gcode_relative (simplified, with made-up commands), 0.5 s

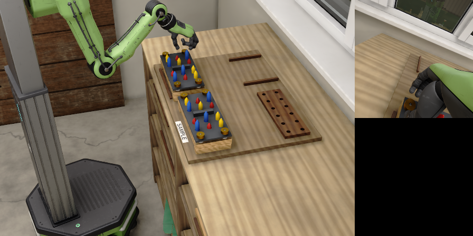R 499 -179 110, 7 18 -98, 93 -37 0, 35, tips 14 21 124, 24 72 125, 6 72 125, -10 40 66. Base. Camera -298 -1726 1060, 35 72 -60, 89 -46 -4

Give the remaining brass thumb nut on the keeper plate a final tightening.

G91 G1 X-25.4 Y7.6 Z14.9 A-8.2 B3.3 C13.6 S35.7
